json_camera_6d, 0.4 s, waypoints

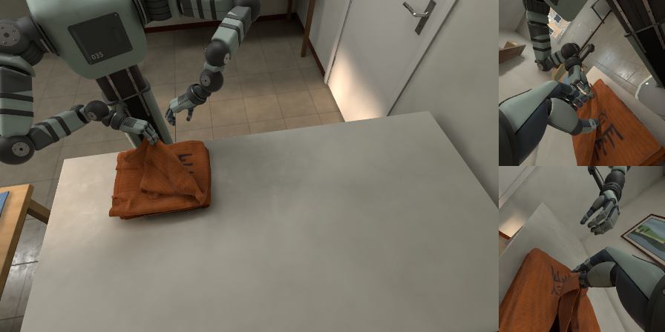R -342 -99 976, 47 57 67, 84 -5 -54, 0, tips 11 36 105, 18 43 106, 3 40 105, -10 38 102. L -235 -164 926, -16 55 82, 97 -5 22, 35, tips 13 -15 104, 18 -63 105, 3 -63 105, -10 -63 102. Base. Camera 1701, -2 -54 -84
{"right": {"position": [-0.342, -0.099, 0.976], "rotation": [0.277, -0.817, 0.506, 0.840, -0.051, -0.541], "gripper": 0.000, "thumb": [0.011, 0.036, 0.105], "index": [0.018, 0.043, 0.106], "middle": [0.003, 0.040, 0.105], "ring": [-0.010, 0.038, 0.102]}, "left": {"position": [-0.235, -0.164, 0.926], "rotation": [-0.163, -0.834, 0.527, 0.974, -0.052, 0.219], "gripper": 0.035, "thumb": [0.013, -0.015, 0.104], "index": [0.018, -0.063, 0.105], "middle": [0.003, -0.063, 0.105], "ring": [-0.010, -0.063, 0.102]}, "base": [0.000, 0.000, 0.000]}

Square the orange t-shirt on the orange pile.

{"right": {"position": [-0.357, -0.083, 0.916], "rotation": [0.185, -0.839, 0.512, 0.825, -0.150, -0.544], "gripper": 0.000, "thumb": [0.019, 0.078, 0.077], "index": [0.015, 0.017, 0.091], "middle": [0.005, 0.028, 0.097], "ring": [-0.010, 0.038, 0.102]}, "left": {"position": [-0.235, -0.163, 0.926], "rotation": [-0.163, -0.834, 0.527, 0.974, -0.053, 0.219], "gripper": 0.035, "thumb": [0.013, -0.016, 0.104], "index": [0.018, -0.062, 0.105], "middle": [0.003, -0.063, 0.105], "ring": [-0.010, -0.063, 0.102]}, "base": [0.000, 0.000, 0.000]}
